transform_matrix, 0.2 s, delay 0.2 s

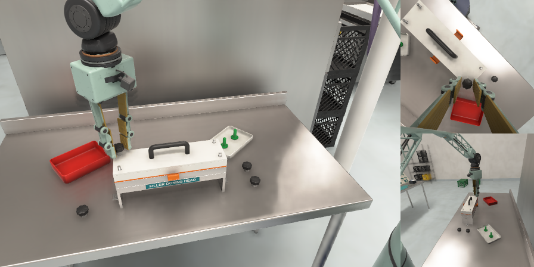R 740 -448 1015, 0 0 -100, 80 59 0, 38. Base. Camera 674 234 1505, -19 -80 -57, -97 23 1
matrix: -0.594 0.804 0.000 0.740 0.804 0.594 0.000 -0.448 0.000 0.000 -1.000 1.015; gripper: 0.038
base: 0.000 0.000 0.000

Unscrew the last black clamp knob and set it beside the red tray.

matrix: 0.004 1.000 0.001 0.740 1.000 -0.004 0.000 -0.448 0.000 0.001 -1.000 1.015
